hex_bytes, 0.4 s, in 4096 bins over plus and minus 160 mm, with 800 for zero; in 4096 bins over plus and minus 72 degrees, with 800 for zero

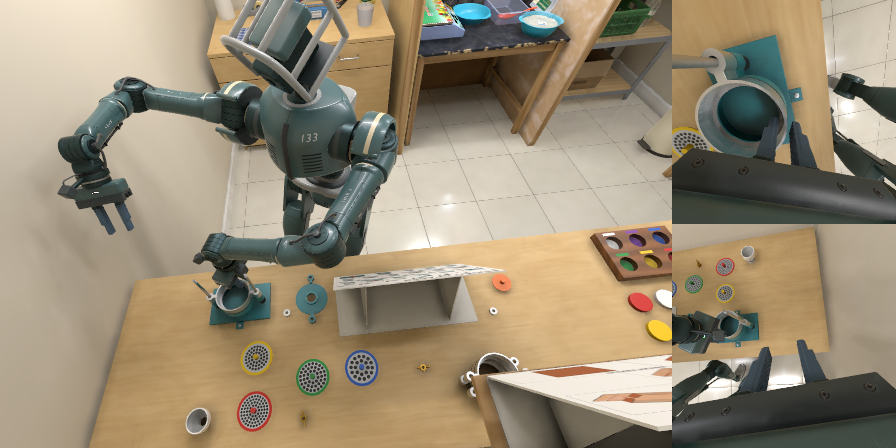R -604 662 459, 10 87 -49, -98 -1 -22, 36. L -346 905 410, 1 100 0, 36 0 93, 17. Base. Camera 983, -5 83 56, 100 6 0

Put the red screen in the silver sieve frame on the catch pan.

82980081B800800800B248068057BC800800800D16800800800
